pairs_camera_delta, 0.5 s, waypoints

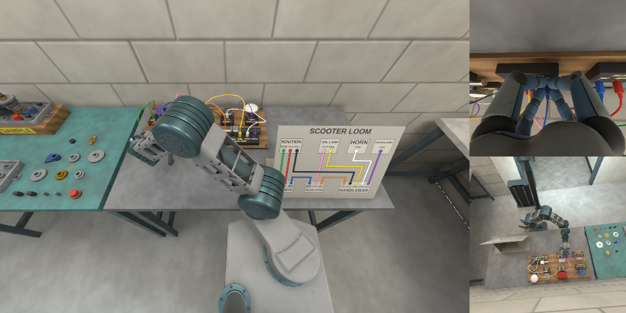R -251 -95 822, 5 -18 98, -69 -72 -10, 15, tips 0 -15 155, 12 0 154, 0 19 158, -19 0 157. Base. Head 2 56. Camera 1535, 0 -56 -83

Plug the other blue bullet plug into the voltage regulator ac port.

position x=+0 y=+2 z=+6 rotation rx=-0.3 ry=+0.0 rz=+0.0 grip=-15 thumb thumb_x=+0 thumb_y=+19 thumb_z=-12 index index_x=-26 index_y=+0 index_z=-19 middle middle_x=+0 middle_y=-36 middle_z=-25 ring ring_x=+36 ring_y=+0 ring_z=-25
